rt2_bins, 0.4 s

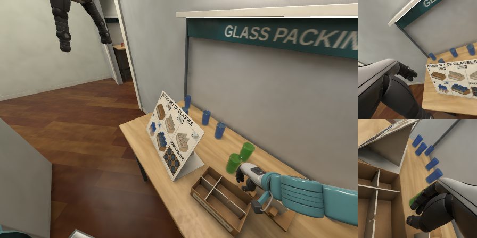R 406 -145 120, 4 0 -100, 91 40 4, 14, tips 15 33 124, 21 61 125, 5 61 125. L 397 329 573, 0 0 -100, -100 0 0, 96, tips 15 12 123, 21 -106 124, 4 -106 125. Base. Camera 122 24 617, 75 22 -62, 28 -96 0

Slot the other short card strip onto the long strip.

0 128 84 128 128 131 34 216 128 128 128 128 128 128 128 128 128 128 128 128 128 128 128 0 128 128 128 128 128 128 128 128 128 128 128 128
